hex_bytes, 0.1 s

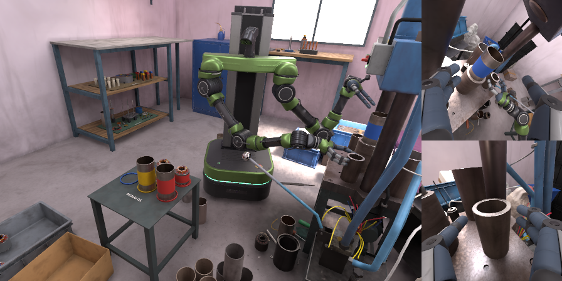R 650 535 943, 64 10 -76, -77 0 -64, 86, tips 0 -52 145, 12 51 146, -12 51 147. L 783 324 1179, 3 30 -95, -81 -55 -20, 110, tips 0 64 146, 12 -63 147, -12 -63 147. Base. Camera 1119, 2 45 89, 100 -4 0

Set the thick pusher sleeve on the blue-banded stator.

7F57FD81080080080051D80080080080080080080080080080080080080080080021B800800800800800800800800800800800800
